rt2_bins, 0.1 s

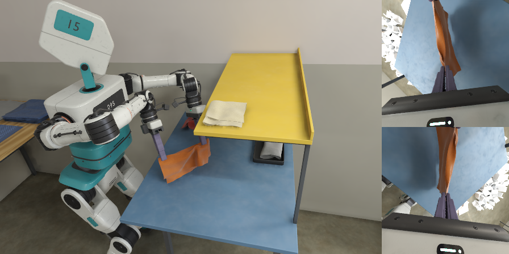R 383 -35 147, 31 -21 -93, 72 -59 37, 2. L 507 117 145, 26 -26 -93, -72 59 -37, 4. Base. Camera 887 -815 841, -36 77 -52, 92 37 -9

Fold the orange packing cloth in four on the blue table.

0 134 123 132 123 123 128 255 133 123 132 124 123 129 243 128 128 128
